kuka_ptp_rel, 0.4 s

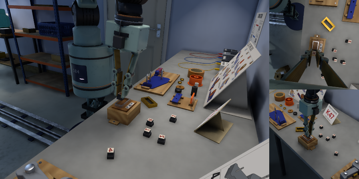R joints -53 35 121 -8 29 60, 416 479 941, 0 -10 -99, 0 99 -10, 17. Torso joints 156. Camera 934 782 1217, -82 -39 -41, -45 89 4

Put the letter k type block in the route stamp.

PTP_REL {A1 0.00, A2 0.35, A3 -0.04, A4 -0.06, A5 -0.28, A6 0.08}
GRIP(0.4)
